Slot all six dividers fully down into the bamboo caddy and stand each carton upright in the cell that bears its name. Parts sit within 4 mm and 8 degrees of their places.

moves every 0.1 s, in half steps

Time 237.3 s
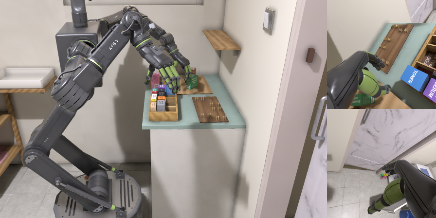C527 R499593470500600500588500452096t515488623i521606624m504606625r487607622l472604602e433586435 L524645632499600501413498550048t515485625i523422626m507421625r490460566l478461559e447569687

L540504596501520498500
L540508594500520500500
L543512592500520500500
L544520589501520498500
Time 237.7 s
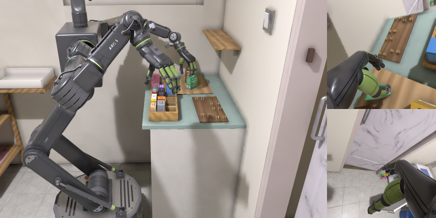C527 R499593470500600500588500452096t515488623i521606624m504606625r487607622l472604602e433586435 L534648652499600501421498561048t515485625i523422626m507421625r490460566l478461559e447579688

L544524582501518498500
L535522565501514498500
L525516544501510498500
L513508525
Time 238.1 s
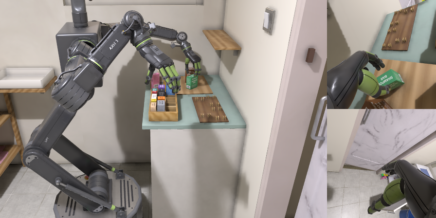C527 R499593470500600500588500452096t515488623i521606624m504606625r487607622l472604602e433586435 L542653666499600501428499570048t515485625i523422626m507421625r490460566l478461559e454588683

hold
hold
hold
L498510499
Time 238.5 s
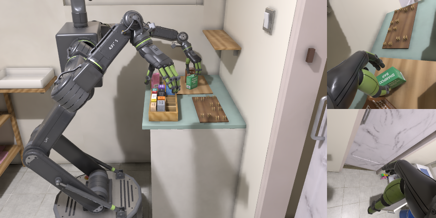C527 R499593470500600500588500452096t515488623i521606624m504606625r487607622l472604602e432586435 L542653667499600501429499570048t515485625i523422626m507421625r490460566l478461559e454588682

L498520499
L496526499e501508496
L496524501503500499500e505504497
L497514501
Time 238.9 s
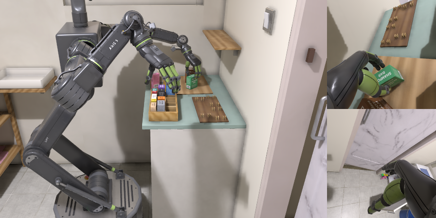C527 R499593470500600500588500452096t515488623i521606624m504606625r487607622l472604602e432586435 L542658667500600502428498570048t515485625i523422626m507421625r490460566l478461559e455590682

hold
hold
hold
Lt501492500i498508500m497509500
hold
